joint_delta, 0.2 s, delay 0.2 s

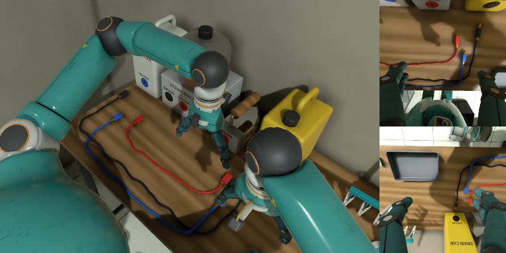R joints 152 85 -81 126 -58 95 152, 382 -184 204, 12 2 -99, -23 97 0, 116, tips 0 -67 146, 12 66 147, -12 66 147. L joints 138 52 -73 103 -66 97 1, 438 33 166, 0 0 -100, 12 -99 0, 126, tips 0 75 145, 12 -74 147, -12 -74 147. Torso joints 337. Base. Camera 103 -309 762, 43 51 -74, 78 -62 3

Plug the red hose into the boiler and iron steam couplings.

R476453489489469468522474t500512500i500482499m500482499 L489597470568513465750500 B500500500
